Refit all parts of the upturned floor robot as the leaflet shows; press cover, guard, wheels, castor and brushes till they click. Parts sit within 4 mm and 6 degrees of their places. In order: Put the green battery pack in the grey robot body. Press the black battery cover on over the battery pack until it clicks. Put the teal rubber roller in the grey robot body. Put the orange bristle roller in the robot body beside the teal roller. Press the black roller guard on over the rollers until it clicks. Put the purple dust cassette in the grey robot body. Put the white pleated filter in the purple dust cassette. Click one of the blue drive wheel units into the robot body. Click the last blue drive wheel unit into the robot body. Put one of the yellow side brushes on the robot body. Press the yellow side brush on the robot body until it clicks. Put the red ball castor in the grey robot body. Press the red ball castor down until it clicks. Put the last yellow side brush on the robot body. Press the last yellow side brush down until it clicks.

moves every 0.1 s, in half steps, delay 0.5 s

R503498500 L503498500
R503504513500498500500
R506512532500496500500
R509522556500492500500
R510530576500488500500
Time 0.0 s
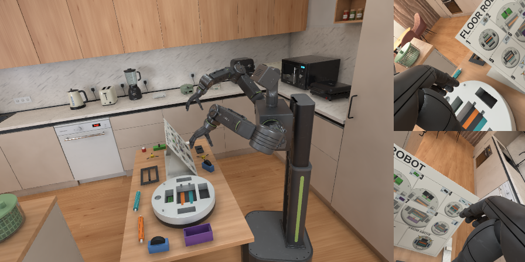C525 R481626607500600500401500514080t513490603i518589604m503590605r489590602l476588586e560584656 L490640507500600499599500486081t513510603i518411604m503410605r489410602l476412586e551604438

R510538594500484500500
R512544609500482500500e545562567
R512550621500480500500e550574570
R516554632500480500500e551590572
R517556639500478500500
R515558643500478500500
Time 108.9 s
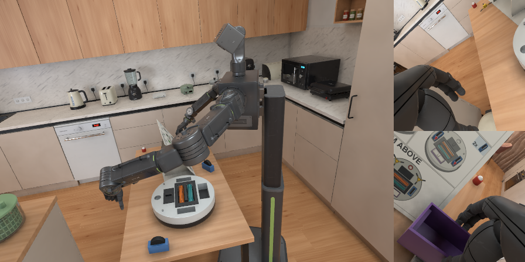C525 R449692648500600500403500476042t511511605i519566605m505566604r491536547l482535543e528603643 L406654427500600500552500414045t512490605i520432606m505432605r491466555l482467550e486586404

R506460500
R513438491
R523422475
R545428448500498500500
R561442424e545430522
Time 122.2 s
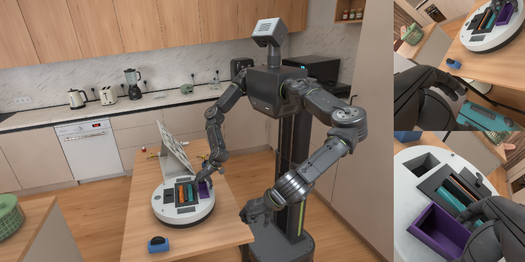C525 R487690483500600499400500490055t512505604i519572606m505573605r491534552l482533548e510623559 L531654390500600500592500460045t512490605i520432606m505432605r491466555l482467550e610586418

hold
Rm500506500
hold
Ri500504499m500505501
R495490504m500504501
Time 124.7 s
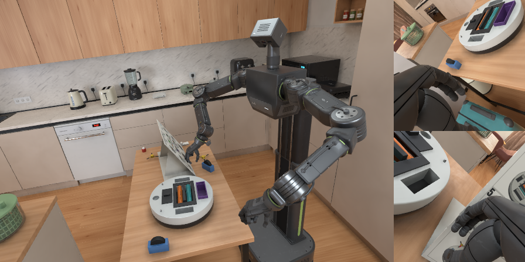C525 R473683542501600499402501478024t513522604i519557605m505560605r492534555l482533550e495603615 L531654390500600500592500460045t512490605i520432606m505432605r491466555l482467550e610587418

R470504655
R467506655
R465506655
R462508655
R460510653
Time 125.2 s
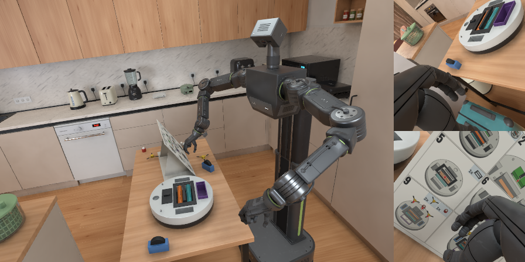C525 R469684571500600500402500478026t513520604i520559605m505559605r492534556l482533550e506597639 L531654391500600500592500460045t512490605i520432606m505432605r491466555l482467550e610586418

R459512652500498500500
R458514650
R457516646e504490505
R459518639
R461520626
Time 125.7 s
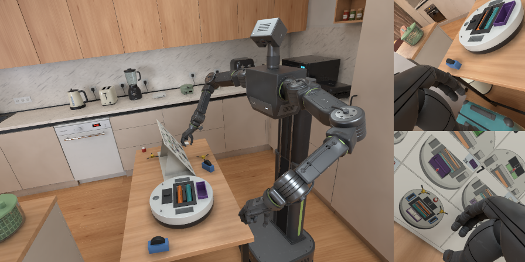C525 R462685601500600500402500479026t513520604i520559605m505559605r492534556l482533550e518591652 L531654391500600500592500460045t512490605i520432606m505432605r491466555l482467550e610587418

R465520612501498502500
R469522593
R476526573
R483526551
hold
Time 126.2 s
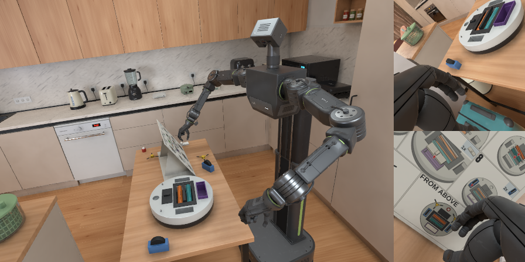C525 R454688628501600499403501478026t513520604i520559605m505559605r492534556l482533550e522589656 L531654391500600500592500460045t512490605i520432606m505432605r491466555l482467550e610587418

hold
hold
hold
hold
hold
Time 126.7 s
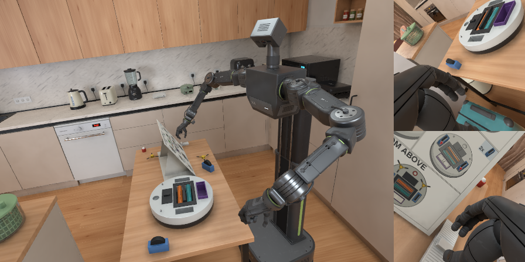C525 R448694647501600499403501477026t513520604i520559605m505559605r492534556l482533550e516592650 L531654391500600500592500460045t512490605i520432606m505432605r491466555l482467550e610586418

hold
R503500500
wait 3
R499516498
R496532498501502502500
R495544497
R496548498t500502500i500498500m500498500
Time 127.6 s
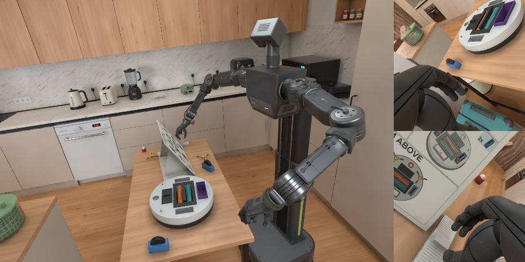C525 R448695647501600500403500477026t513520604i520559605m505559605r492534556l482533550e515593650 L531654391500600500592500460045t512490605i520432606m505432605r491466555l482467550e610586418

R500542500t500504500i500496500m500496500
R501536502m500496500
R503524500t500503500i500496500m500496500
Rt500503500i500501500m500501500
hold
Rt500503500
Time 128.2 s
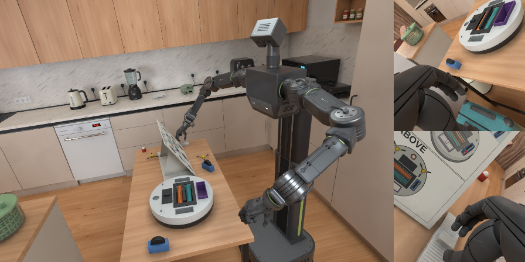C525 R447700647500600500403500477026t513520604i520558605m505559605r492534556l482533550e514598647 L531654391500600500592500460045t512490605i520432606m505432605r491466555l482467550e610586418

Rt500503500
Rt500503500i500501500
Rt500503500
Rt500503500
Rt500503500i500501500
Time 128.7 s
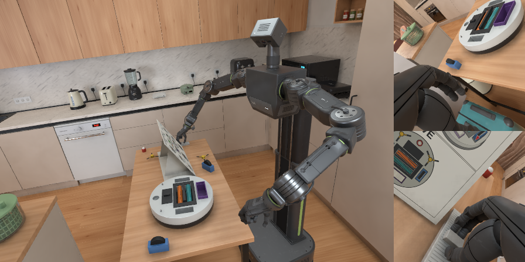C525 R447705647500600500403500478018t513525604i520556605m505556605r492534556l482533550e513602645 L531654391500600500592500460045t512490605i520432606m505432605r491466555l482467550e610586418

R497500500t500503500
R493500498501498502500t500503500
R492500497t500503500
Rt500503500i500501500
Rt500499500i499500500
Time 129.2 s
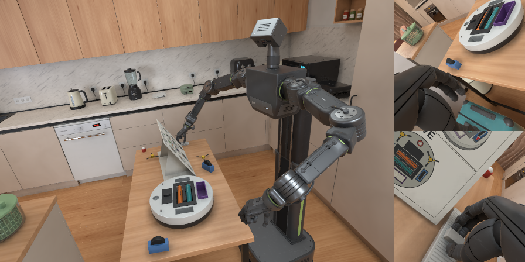C525 R447705647500600501403500478015t513529604i520557605m505557605r492534556l482533550e513602645 L531654391500600500592500460045t512490605i520432606m505432605r491466555l482467550e610586418

Rt500503499i499498500m500497500r500500499
Rt500507497i499495500m500495499r500500497l500500498
Rt501510496i500495499m500495498
Ri500495499m500495498
Rr500500498l501500498
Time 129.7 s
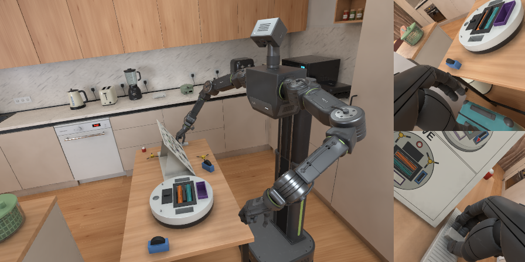C525 R446705646500600501403500477013t513533604i520559605m505558605r492534556l482533550e513603644 L531654391500600500592500460045t512490605i520432606m505432605r491466555l482467550e610587418

Rr500500498
Rr500500498l500500498
Rt500507498i499497499m500496499
Rt500502500i500499500m500499500r500500501l500500501
Rt500499500i500501500m500501500
Rt500499500i500502500m500501500
Rt500498500i500502500m500502500
Rt500497500i500503500m500503500
Rt500497500i500503500
Rt500497500i500503500m500500499
Rm500498500
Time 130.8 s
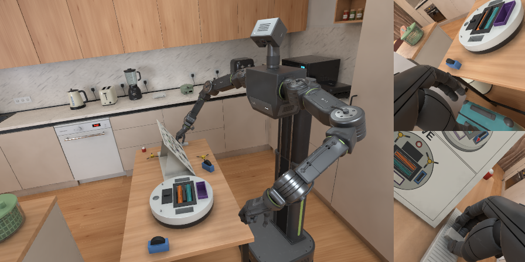C525 R446705647499600501403500477012t513533604i520558605m505557605r492534552l482533547e513603644 L531654391500600500592500460045t512490605i520432606m505432605r491466555l482467550e610586418

R496500498500504500500t500498500m500497500
R490500498501506502500t500499501i500499501m500499501r500500503l500499503
R489500496t499501501i500496501m500496501
Ri500496500m500495500
Rt500504500i500494500m500494500
Rt500499500i500494500m500494500
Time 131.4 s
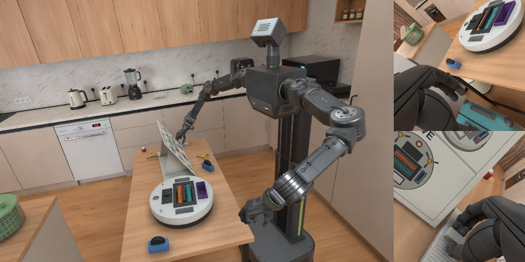C525 R446705647499600501403500477018t513529604i520561605m505559605r492534552l482533547e513603644 L531654391500600500592500460045t512490605i520432606m505432605r491466555l482467550e610586418

Ri500494500m500500499
Ri500494500m500500499
hold
Rt501506498i499497498m500496499
Rt501511496i499496498m499494498r500501498l500501498
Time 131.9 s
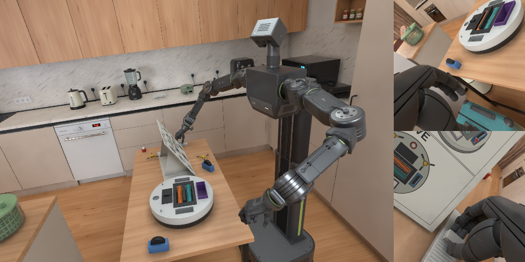C525 R444704646499600502402499479012t512529605i520555606m506553606r492534555l482532550e512603643 L531654391500600500592500460045t512490605i520432606m505432605r491466555l482467550e610586418

Rt502514496i499495498m499493498r500500497l501500498
Rt501513496i499494498l501500498
Rr500500498l501500498
Rt501512496r500500498
Rr500500498l500500498
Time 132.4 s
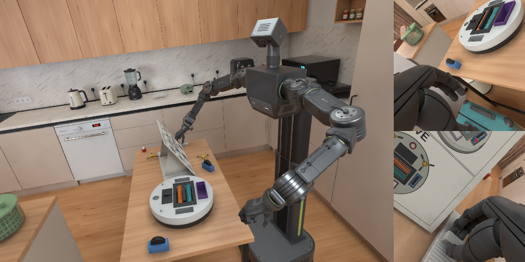C525 R444705646499600502402499479011t513528604i520552606m506552605r492534555l482532550e512603643 L531654391500600500592500460045t512490605i520432606m505432605r491466555l482467550e610586418

hold
Rr500500498l500500498
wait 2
R512484508r500501498l500501499
R524468516
R543452529
R566446533500498500500
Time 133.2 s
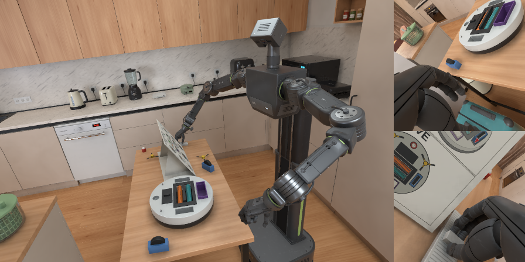C525 R444705646499600502402499479009t512529604i520552605m505551605r492533550l482533545e512603643 L531654391500600500592500460045t512490605i520432606m505432605r491466555l482467550e610586418

R589442526500492500500
R604440508499484498500r499501499l500501499
R607440468497472500500
R601442431497464500500
R584450393497456500500
R568460367500454500500
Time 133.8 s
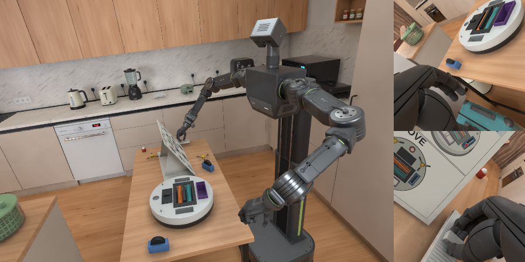C525 R450698650499600502402499479009t512529604i520552605m505551605r492534548l482534544e520595653 L531654391500600500592500460045t512490605i520432606m505432605r491466555l482467550e610586418

R550468353500452500500
R538474345499454498500
R530476342499454498500
R524478342497454497500
R522480341499454498500
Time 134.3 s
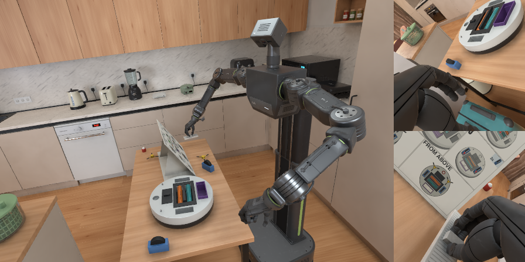C525 R467688644499600502407500464009t512529604i520552605m505551605r491535547l482535543e533586662 L531654391500600500592500460045t512490605i520432606m505432605r491466555l482467550e610587418

R516480341499456498500t500511496m500493497r500501500
R514480342497456500500
R510480343497458500500
R509482342497458500500
R507482343500458500500
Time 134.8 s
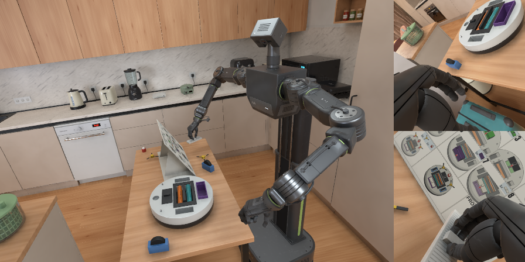C525 R474682613499600502424500436009t512529604i520552605m505551605r491535547l482535543e531586661 L531654391500600500592500460045t512490605i520432606m505432605r491466555l482467550e610587418

R507482343500460500500
R506484344500460500500
R504484343499460498500
R504484343499460498500
R504484343500460500500
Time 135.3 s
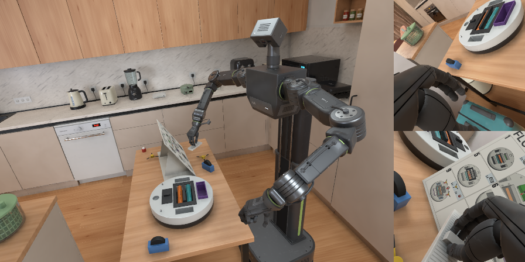C525 R475679585499600501442500418009t512529604i520551605m505551605r491536547l482535543e522591655 L531654391500600500592500460045t512490605i520432606m505432605r491466555l482467550e610586418

R504486343498462501500
R506486344498462501500
R506488344498464501500
R507488346498464501500e454512358
R509490345500466500500e464512351
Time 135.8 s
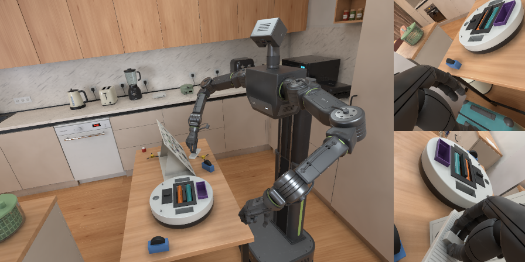C525 R476677555500600501466500406009t512529604i520551605m505551605r491536547l482535543e507598639 L531654391500600500592500460045t512490605i520432606m505432605r491466555l482467550e610586418

R511490345500466500500e477514351
R515492347499470498500e489518346
R521496353497474500500
R526502364497478500500
R531512383
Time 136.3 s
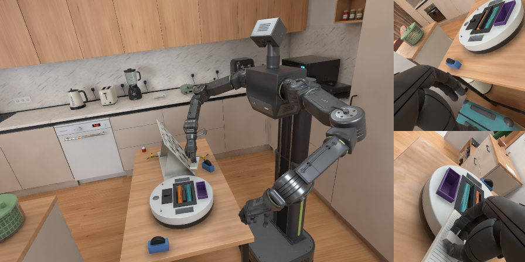C525 R476674522499600501493500400009t512529604i520551605m505551605r491536547l482535543e493602610 L531654390500600500592500460045t512490605i520432606m505432605r491466555l482467550e610586418

R535524406
R532536436
R525544462498502501500
R515536484
R507522496
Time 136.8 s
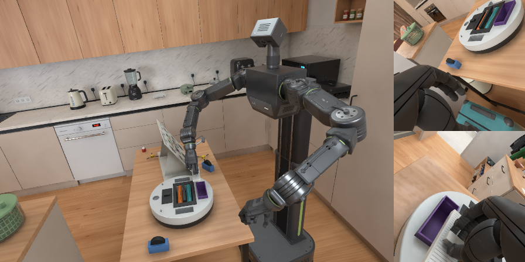C525 R479674496500600500510500401009t512529604i520551605m505551605r491536547l482535543e492605587 L531654390500600500592500460045t512490605i520432606m505432605r491466555l482467550e610586418

hold
hold
hold
hold
R503498503
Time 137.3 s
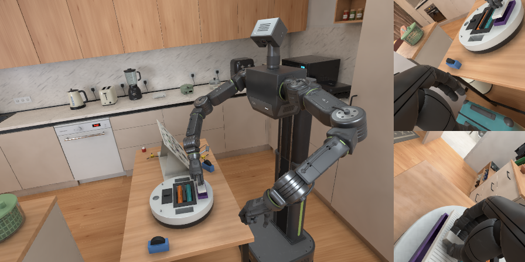C525 R484680483500600500513500401009t512529604i520551605m505551605r491536547l482535543e497611573 L531654390500600500592500460045t512490605i520432606m505432605r491466555l482467550e610586418

hold
R503504503500502503500
R503508503498502504500
R503510503
R503510503
R501510504
R503512503
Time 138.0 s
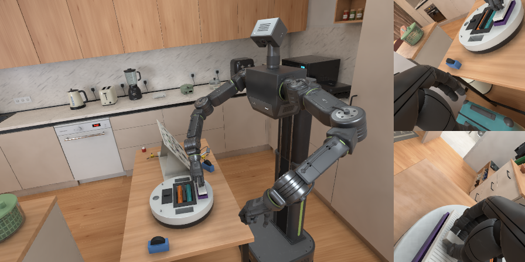C525 R484681483500600500513500401009t512529604i520551605m505551605r491536547l482535543e497611573 L531654390500600500592500460045t512490605i520432606m505432605r491466555l482467550e610586418

R503512503t501511497i499495499m500492497
R503510503
hold
hold
hold
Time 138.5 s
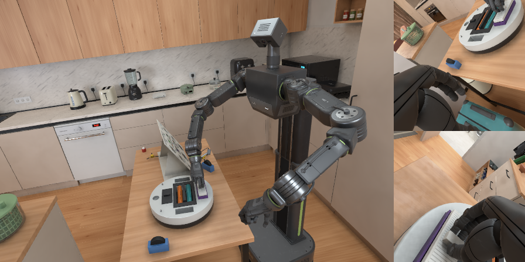C525 R484684483498600499512499401009t512529604i520551605m505551605r491536547l482535543e498612573 L531654390500600500592500460045t512490605i520432606m505432605r491466555l482467550e610586418

hold
R501508504t502516495i500494498m499492496
R501514504t503525489i499490496m499487493r500500501l500500501
R503518503t504531484i498486494m499484491
R503518503r500501500e507506486
R501514502t504531484r500500499l500500499
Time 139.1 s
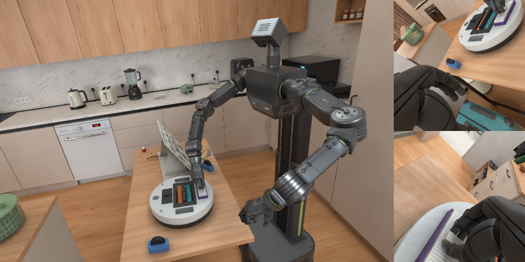C525 R484685483498600499512499401009t512528605i519551605m506550605r491536547l482535543e498613573 L531654390500600500592500460045t512490605i520432606m505432605r491466555l482467550e610586418

R500512503t505530485m503484491
hold
hold
hold
Rm495485492
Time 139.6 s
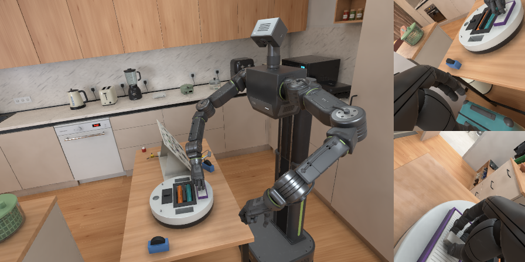C525 R485687483498600499512499401008t511529604i519550605m500550604r491536548l481535543e499614572 L531654391500600500592500460045t512490605i520432606m505432605r491466555l482467550e610586418

hold
R504506505500500500500
R503500503t503523490i498490496m500488494
R503498503t501508498i500496499m501495498
Rt501499500i500501500m501500500
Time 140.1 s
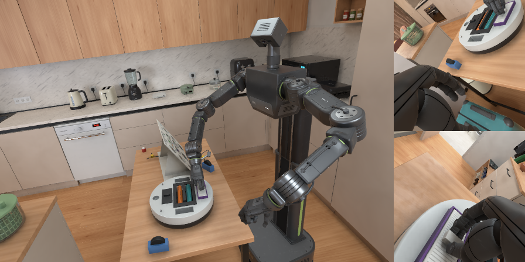C525 R484687483498600499511500401008t513529604i520550605m507550604r492536547l481535543e499614571 L531654391500600500592500460045t512490605i520432606m505432605r491466555l482467550e610586418

Rt500499500i500501500m501501500
Rt500499500i500502500m501502500
Rt500498500i500502500m500502500
Rt501497500i500503500m500503500
Rt501497500i500502500
